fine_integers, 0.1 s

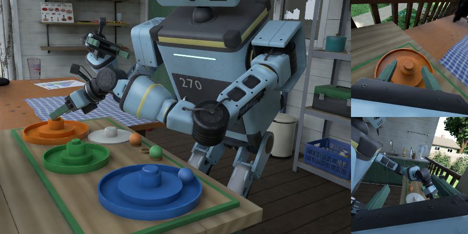R 293 -265 264, 33 94 -7, 89 -28 37, 110. L 526 -236 86, 34 -76 -55, -91 -41 -1, 64. Camera 1124 703 381, -75 -61 -27, -64 77 4
29282,-26542,26372,-13550,-14133,-16609,11000,52567,-23571,8622,20077,-13055,10791,6429

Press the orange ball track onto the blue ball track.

29280,-26546,26363,-13550,-14135,-16605,11000,53073,-24593,6500,20133,-13045,10677,6429
